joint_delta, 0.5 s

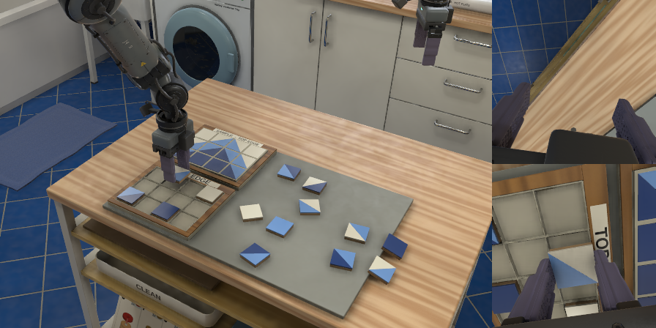R joints -58 19 -42 92 31 -32 49, -144 -152 59, 0 0 -100, 48 88 0, 44. L joints 7 -3 -18 95 -1 -102 19, 450 106 252, 0 0 -100, 0 -100 0, 94. Torso joints 756. Base. Camera 58 -1202 849, -3 81 -59, 100 4 0

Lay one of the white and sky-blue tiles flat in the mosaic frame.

R497498499493500507515495 L500500500501500499500500 B500500500
